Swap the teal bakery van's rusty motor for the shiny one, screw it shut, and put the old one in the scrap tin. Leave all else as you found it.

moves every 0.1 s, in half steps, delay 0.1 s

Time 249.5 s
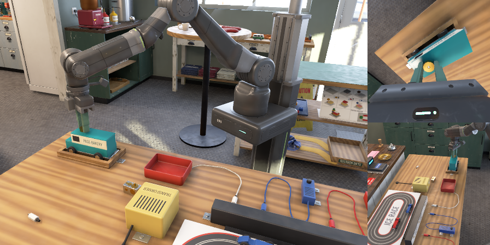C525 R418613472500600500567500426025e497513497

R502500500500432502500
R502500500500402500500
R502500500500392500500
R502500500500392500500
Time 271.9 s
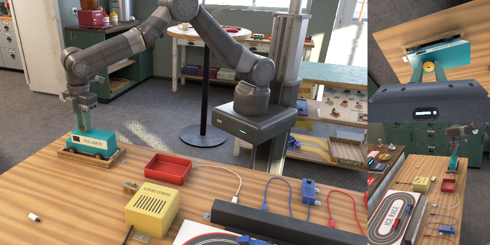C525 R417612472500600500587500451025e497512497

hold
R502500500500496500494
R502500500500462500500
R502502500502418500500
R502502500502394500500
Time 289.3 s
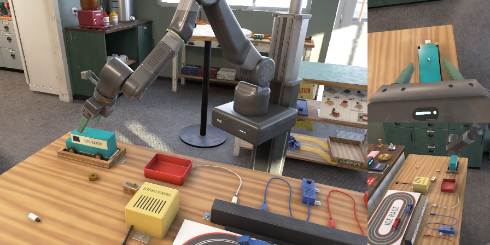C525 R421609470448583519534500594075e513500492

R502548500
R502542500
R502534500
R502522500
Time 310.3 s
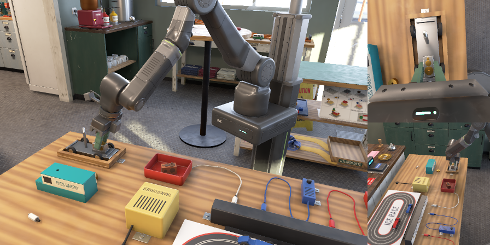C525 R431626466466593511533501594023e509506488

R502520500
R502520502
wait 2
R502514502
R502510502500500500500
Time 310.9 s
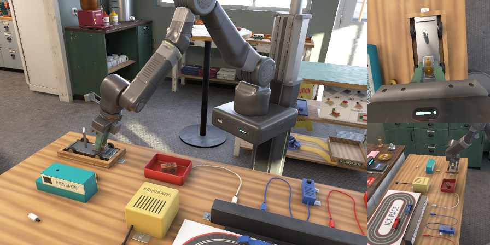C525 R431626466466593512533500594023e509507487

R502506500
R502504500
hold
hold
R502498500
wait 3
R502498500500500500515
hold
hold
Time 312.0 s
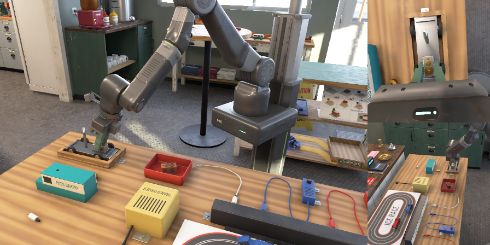C525 R431626466466593512533500594023e509506487

hold
hold
hold
R502492502
R502478502500500502500
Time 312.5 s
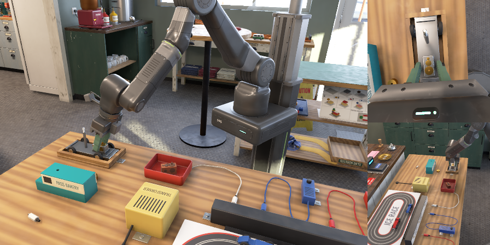C525 R431626466466593512533500594038e509506487

R502456500
R499428492500500502500
R493418473501500506500
R485434442505500511500
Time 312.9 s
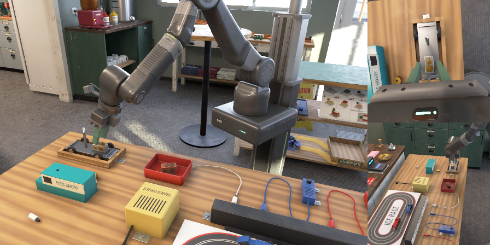C525 R431617466465593512533501594038e513501490

R476460415505500513500
R470484400505500513500
R470494398505500513500
R472498398505500513500
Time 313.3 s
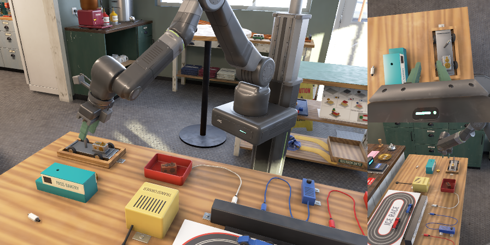C525 R425607449457589515533500594038e515505482

R472500400505500511500
R473510408503500510500
R480520429501500510500
R491528461501498506500
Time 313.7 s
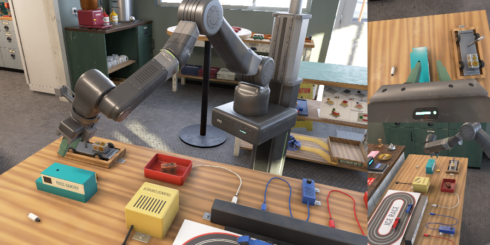C525 R419608426450585518534500594038e513521469

R495526487
R500516500500500502500
hold
R502498500
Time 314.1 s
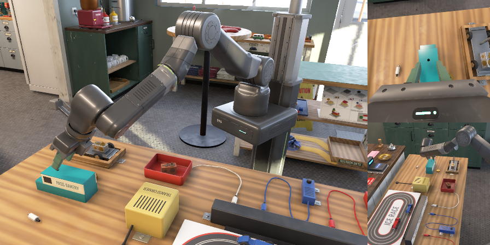C525 R417613421448583519533500594038e512528465

hold
R500500502500500500538
hold
R502498502
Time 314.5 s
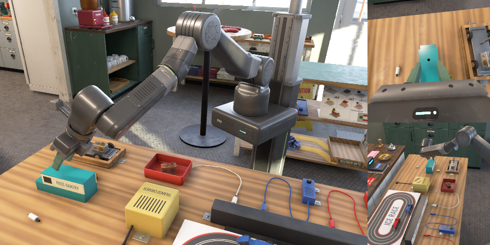C525 R417614421448583519533500594038e512528465

hold
hold
hold
R500506502
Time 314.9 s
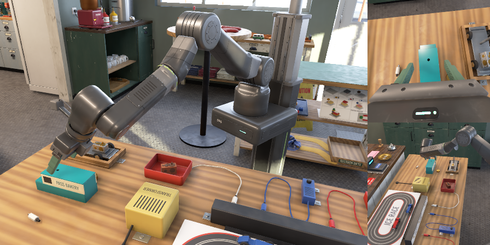C525 R417613421448583519533500594076e512528465

R500524500500498500500
R502540500
R502548502
R502546502
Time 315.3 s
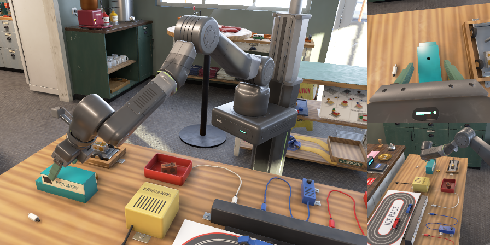C525 R417620421448583518533500595076e511530464

R502538502
R502522502
R502510502
hold
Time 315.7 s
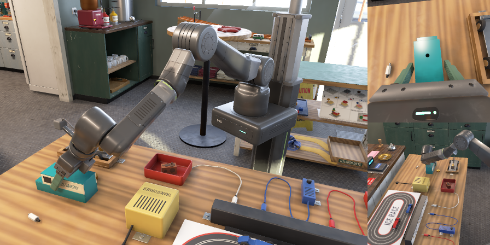C525 R417627421448583518533500595076e510535463

hold
R500496500498498500477
hold
R502498502500500500500
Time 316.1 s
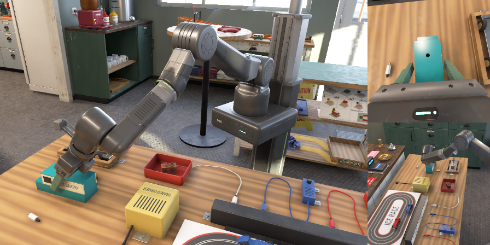C525 R417627421447583517532500595074e509535463

hold
R502498502
R502486502
R502466502
R500438502
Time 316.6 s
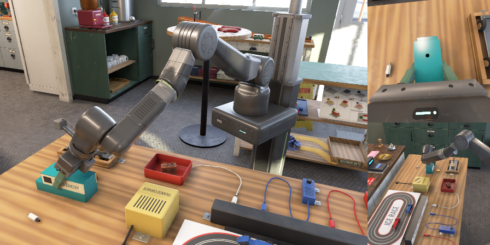C525 R417626421448583518532500595058e510534463

R500418502
R502406514
R502404531
R500422550500502500500
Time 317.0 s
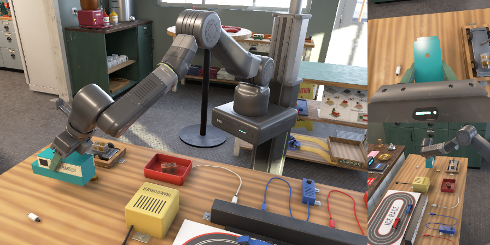C525 R417610422447583517532500595058e512525466

R500446566
R499470562
R501486544
R501496524
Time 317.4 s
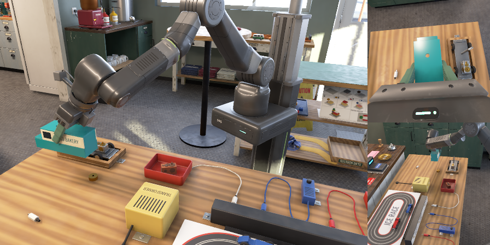C525 R417598434448583518532500595058e514512475

R501498510
hold
hold
R504498521
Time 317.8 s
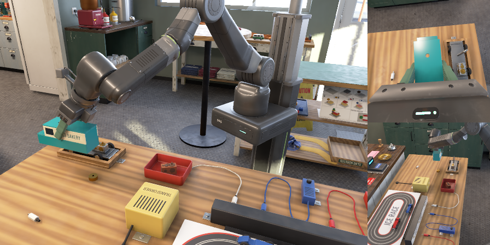C525 R417597437448583518533500595058e514510477

R507498543
R510496568
R512496584
R511498592
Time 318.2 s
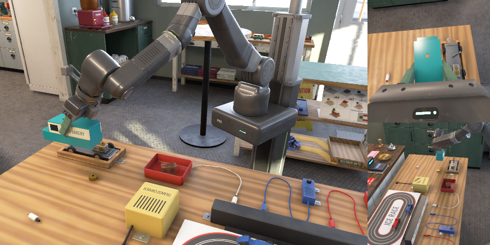C525 R418597445448583518532500595058e515505481

R511502592
R512520582
R510538566
R505558539
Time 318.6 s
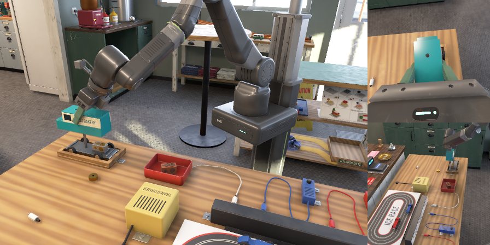C525 R420599465448583517532501595058e516497492

R504566515
R502554502
R502536500
R502524500
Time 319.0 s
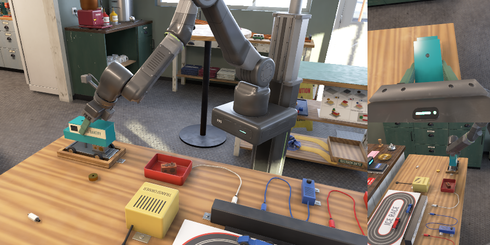C525 R421612470448583518533500595058e511502491

R502520500
R502518500
R502518502
R502520502
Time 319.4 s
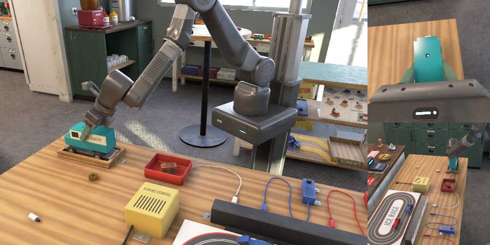C525 R421618470448583518533500595058e509505490

R504520500
R502512500
R502502500
hold
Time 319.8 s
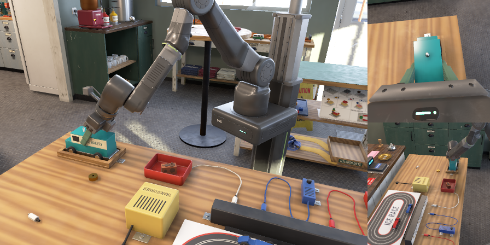C525 R421621470448583518533500594058e507507489

hold
R502498500
hold
hold
hold
R502498500500500500518
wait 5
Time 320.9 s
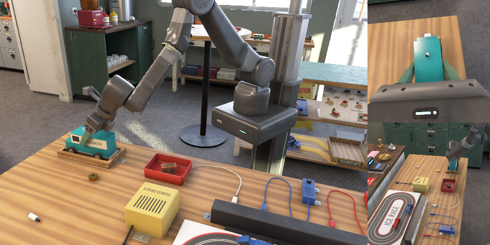C525 R421621470448583518533500595076e507507489

R502492502
R502474502
R502450498500496498500
R505424489505488491500
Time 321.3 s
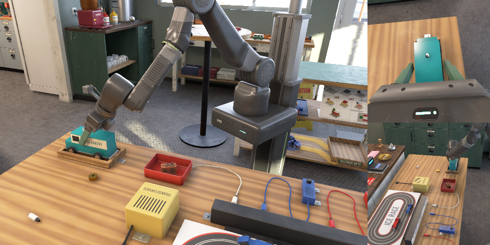C525 R421619470448583518533500595076e508505490

R512424469510474481500
R524456434516454470500
R531490409519438462500
R532502403517432460500
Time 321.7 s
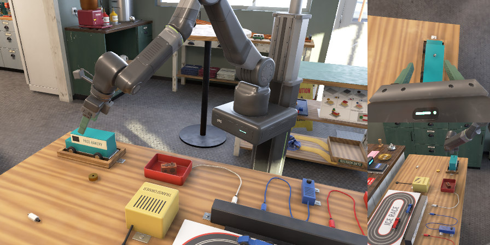C525 R424605462456589514512490599076e514500490

R531506413515430459500
R529514425509426461500
R526526435502426464500
R520544450500430468500
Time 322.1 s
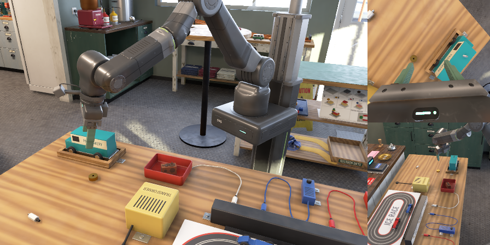C525 R430608442480598507456485588076e512508482

R516554466497440473500
R510552483496458481500
R505536495497476490500
R502516498
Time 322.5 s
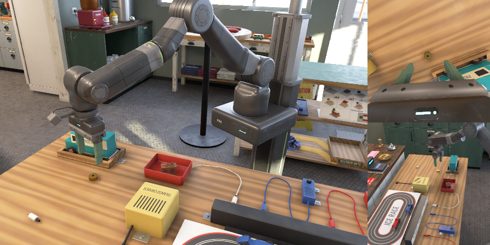C525 R434618434499600501420498560076e506519477

R502502500
hold
R502498502
R502506502500500500466
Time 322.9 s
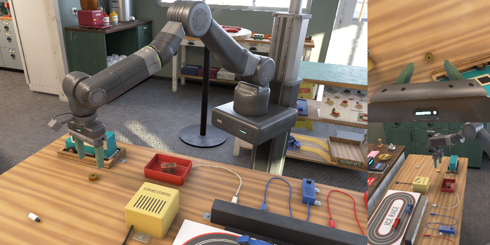C525 R434621434500600500418500557076e505521476

R502526502
R502546502
R500554500
R500550500
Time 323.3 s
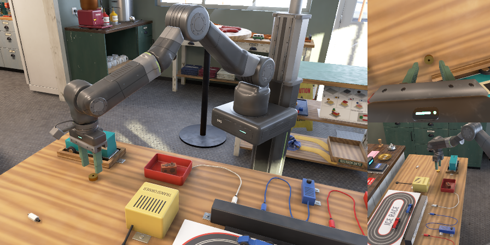C525 R434628434501600500418500557042e504524475

R502538500
R502524502
R502512502
hold
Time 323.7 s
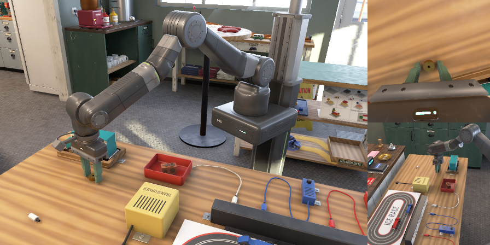C525 R434636434500600500418500557042e502528474

hold
R502496500500500500478
hold
hold
hold
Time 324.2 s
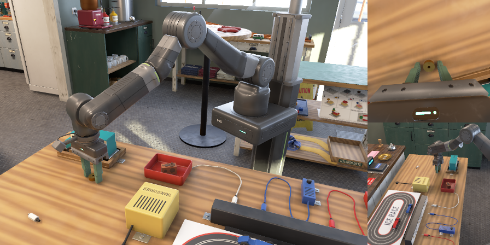C525 R434636434500600500418500557042e502529474

hold
hold
hold
hold
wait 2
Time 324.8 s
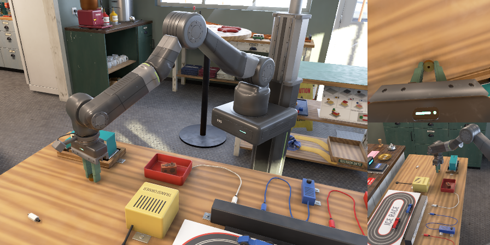C525 R434636434500600500418500557025e502529474

hold
R502482502
R502462502
R500434504500488502500
R497412508500472500500
R493402521500454500500
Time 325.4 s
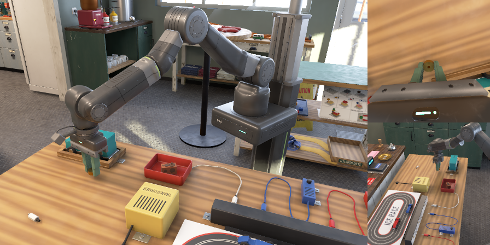C525 R434628434500600500416500554025e504524475

R486406537500438500500
R480420552500428500500
R474438563500424500500
R466456579500424500500
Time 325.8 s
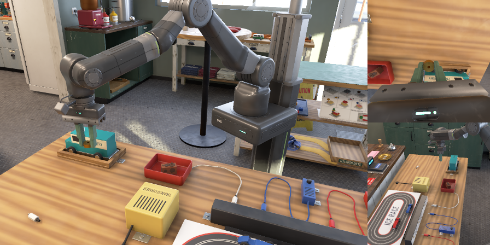C525 R430608441500600500401500513025e506514482

R463472590500428500500
R461486592500438500500
R463494588500452500500
R472500569502468500500
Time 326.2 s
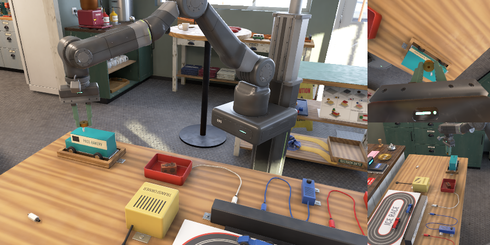C525 R422602460500600499408500460025e502509493

R483504544502480500500
R493504521500490502500
hold
hold
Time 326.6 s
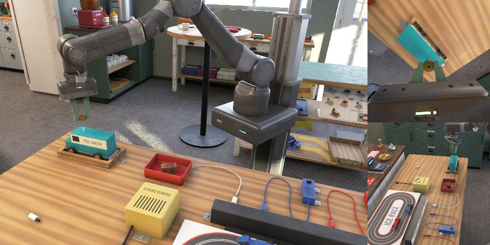C525 R417603471500600500417500445025e499509498

hold
hold
hold
R500506502
R500514504
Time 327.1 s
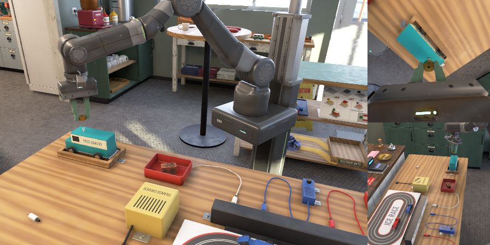C525 R417603471500600500417500445025e499509498

R500520504
R502522502
R502520500
R502514500
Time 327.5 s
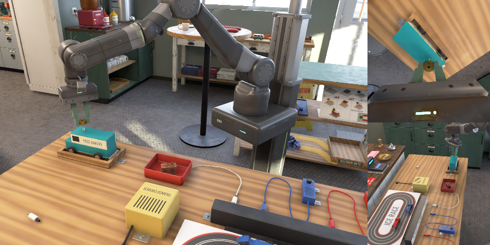C525 R417607471500600500417500445025e498511497

R502510500
R502508500
R502506500
R502504500
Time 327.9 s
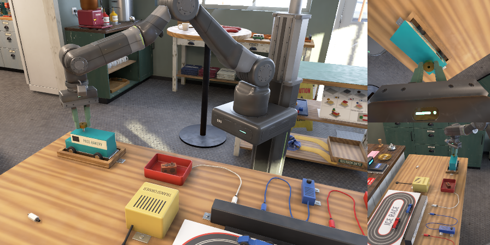C525 R417610471500600500417500445025e497512497

R502502500
R502502500
hold
hold
